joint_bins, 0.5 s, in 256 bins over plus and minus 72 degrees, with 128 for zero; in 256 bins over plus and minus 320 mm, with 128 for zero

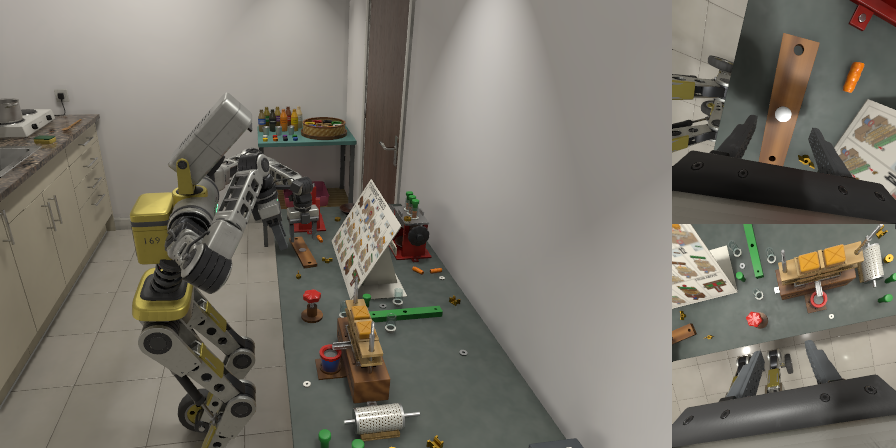R joints 135 71 -84 128 -62 109 -118, 296 -269 333, 29 0 -96, 0 -100 0, 57. L joints 90 59 -96 114 -93 85 -26, 400 243 70, 0 1 -100, 99 15 0, 72. Torso joints 357. Base. Camera 243 -1391 911, 15 89 -43, 99 -16 2

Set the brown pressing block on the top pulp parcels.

128 128 128 128 128 128 128 133 118 127 124 125 119 118 128 168 128 128 128 128
